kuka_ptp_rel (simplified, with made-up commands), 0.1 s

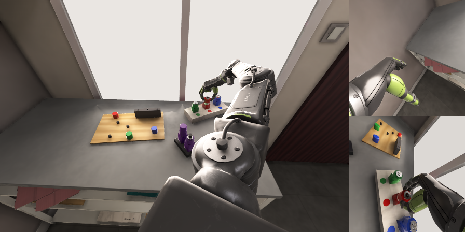R joints 73 99 -103 34 156 -72 -90, 206 -779 102, 2 -1 -100, 98 18 2, 30, tips 15 23 124, 23 68 125, 7 69 125, -10 43 56, -22 41 51. L joints 66 18 -40 93 32 -104 40, 580 111 231, 0 0 -100, -100 0 0, 96, tips 15 12 123, 21 -106 124, 4 -106 125, -13 -107 122, -28 -104 102. Torso joints 377. Base. Head -63 41. Camera 60 -78 573, 35 -67 -66, -89 -46 0

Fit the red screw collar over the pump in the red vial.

R: PTP_REL {A1 0.47, A2 0.11, A3 -0.22, A4 0.11, A5 -0.27, A6 -0.01, A7 0.06}
R: GRIP(14.8)
L: PTP_REL {A1 0.09, A2 -0.01, A3 0.03, A4 -0.02, A5 0.04, A6 -0.08, A7 -0.01}
